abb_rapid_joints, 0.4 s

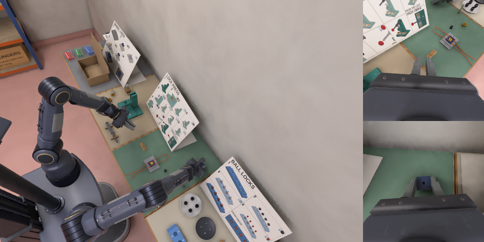R joints 3 65 -4 68 23 1 134, 756 -196 17, 72 14 -68, 19 -98 0, 38. L joints -22 29 -44 118 77 42 50, 487 184 137, 48 -52 -71, -74 -67 0, 12. Torso joints 485. Base. Camera 254 -442 1253, 39 39 -84, 82 -55 12
T_ROB_R: MoveAbsJ [3.3,65.1,-4.2,67.6,23.0,0.9,134.4], vmax, fine, tool0;
T_ROB_R: g_MoveTo 37.9;
T_ROB_L: MoveAbsJ [-21.8,28.6,-44.0,117.9,77.2,41.6,50.4], vmax, fine, tool0;
T_ROB_L: g_MoveTo 12.2;
Set_torso [484.9];
Set_base [0.0,0.0,0.0];

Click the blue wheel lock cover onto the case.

T_ROB_R: MoveAbsJ [2.7,64.1,-4.8,68.5,23.5,1.1,134.7], vmax, fine, tool0;
T_ROB_R: g_MoveTo 1.3;
